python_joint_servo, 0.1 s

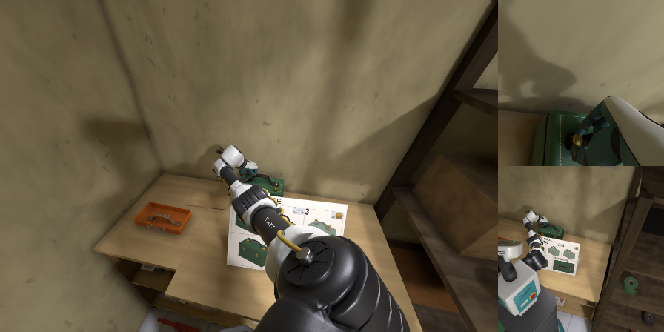R joints 46 33 31 -14 -71 77, 476 -663 945, 0 0 -100, -10 -99 0, 6, tips 13 31 124, 16 60 125, 7 44 64, -10 41 58, -22 41 52. Torso joints 451. Base. Head -54 37. Camera 42 -76 1568, 46 -65 -60, -81 -58 0
arm.servo_j([0.805, 0.570, 0.546, -0.244, -1.238, 1.337])
arm.gripper.move(0.006)
arm.move_thumb(0.013, 0.031, 0.124)
arm.move_index(0.016, 0.060, 0.125)
arm.move_middle(0.007, 0.044, 0.064)
arm.move_ring(-0.010, 0.041, 0.058)
arm.move_little(-0.022, 0.041, 0.052)
torso.move(0.451)
base.move(0.000, 0.000, 0.000)
head.move(-0.951, 0.641)

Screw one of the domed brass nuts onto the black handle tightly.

arm.servo_j([0.874, 0.557, 0.435, -0.293, -1.224, 1.397])
arm.gripper.move(0.000)
arm.move_thumb(0.017, 0.045, 0.120)
arm.move_index(0.018, 0.049, 0.121)
arm.move_middle(0.006, 0.045, 0.063)
arm.move_ring(-0.011, 0.042, 0.056)
arm.move_little(-0.021, 0.041, 0.052)
